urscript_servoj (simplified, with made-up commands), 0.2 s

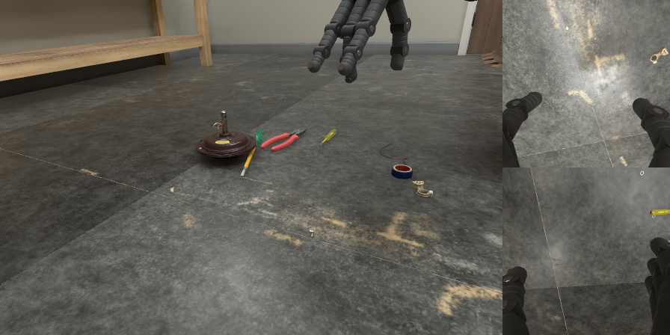R joints 28 0 87 0 -114 -90, 589 -237 300, 0 0 -100, 0 100 0, 126, tips 0 -75 145, 23 74 147, 0 74 147, -23 74 147. L joints -15 66 113 62 -88 90, 381 475 299, -4 2 -100, -36 -93 -1, 98, tips 0 60 145, 23 -103 129, 0 -55 147, -23 -101 130. Torso joints 211. Camera 289 977 374, 47 -77 -43, -86 -50 -6
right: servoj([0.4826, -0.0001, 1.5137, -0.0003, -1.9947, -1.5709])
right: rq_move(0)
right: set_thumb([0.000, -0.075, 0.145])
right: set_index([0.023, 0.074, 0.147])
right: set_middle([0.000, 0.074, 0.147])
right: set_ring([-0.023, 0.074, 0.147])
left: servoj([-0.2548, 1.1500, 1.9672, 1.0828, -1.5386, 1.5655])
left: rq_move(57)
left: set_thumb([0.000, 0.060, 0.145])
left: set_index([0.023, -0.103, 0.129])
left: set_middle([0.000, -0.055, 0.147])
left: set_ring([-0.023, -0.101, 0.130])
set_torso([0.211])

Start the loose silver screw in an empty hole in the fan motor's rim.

right: servoj([0.5026, 0.0010, 1.4831, 0.0008, -1.9834, -1.5710])
left: servoj([-0.1583, 1.0122, 1.9231, 0.9492, -1.6842, 1.2274])
left: rq_move(89)
left: set_thumb([0.000, 0.054, 0.145])
left: set_index([0.023, -0.102, 0.129])
left: set_middle([0.000, -0.043, 0.146])
left: set_ring([-0.023, -0.103, 0.129])
